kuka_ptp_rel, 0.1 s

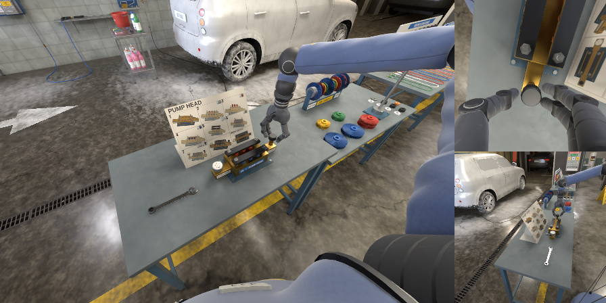R joints 110 56 -120 107 -74 6 112, 717 -420 111, 1 0 -100, 89 45 1, 42, tips 0 -33 176, 15 31 178, -15 31 178. Torso joints 720. Base. Head -15 46. Camera 134 -28 696, 67 -18 -72, -26 -97 0

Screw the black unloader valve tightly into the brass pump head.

PTP_REL {A1 0.40, A2 -0.04, A3 -0.59, A4 0.06, A5 0.44, A6 0.08, A7 -10.28}
GRIP(41.4)
